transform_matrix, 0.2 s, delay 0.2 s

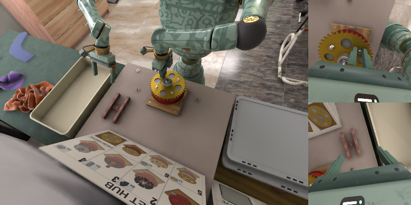R 540 -279 186, 44 -3 -90, -8 -100 0, 99. L 390 -32 147, 0 0 -100, -100 8 0, 16. Base. Camera 842 193 755, -41 -28 -87, -43 90 -9
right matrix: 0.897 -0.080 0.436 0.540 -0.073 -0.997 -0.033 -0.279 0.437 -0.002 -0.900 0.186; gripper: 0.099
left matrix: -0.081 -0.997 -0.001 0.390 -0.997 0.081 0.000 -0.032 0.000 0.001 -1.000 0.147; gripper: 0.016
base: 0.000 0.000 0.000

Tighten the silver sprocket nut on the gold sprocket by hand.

right matrix: 0.897 -0.080 0.435 0.540 -0.073 -0.997 -0.033 -0.279 0.437 -0.002 -0.900 0.186
left matrix: -0.827 -0.563 0.007 0.390 -0.563 0.827 0.003 -0.032 -0.008 -0.001 -1.000 0.145; gripper: 0.000
